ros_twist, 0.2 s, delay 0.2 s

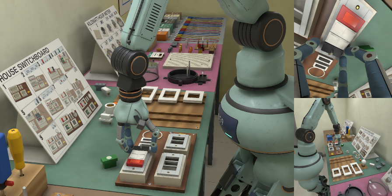R 403 126 58, 1 -5 -100, 92 -39 3, 43, tips 0 -62 147, 14 5 146, -10 6 147. Base. Camera 548 1079 611, -18 -90 -39, -98 21 -3

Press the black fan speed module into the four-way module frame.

twist: {linear: {x: -0.003, y: 0.000, z: 0.039}, angular: {x: 0.00, y: 0.00, z: 0.00}}
gripper: {position: 0.037}
thumb: {thumb_x: 0.000, thumb_y: 0.005, thumb_z: 0.000}
index: {index_x: 0.000, index_y: 0.000, index_z: 0.000}
middle: {middle_x: 0.000, middle_y: 0.000, middle_z: 0.000}
cmd_vel: {linear: {x: 0.000, y: 0.000}, angular: {z: 0.00}}
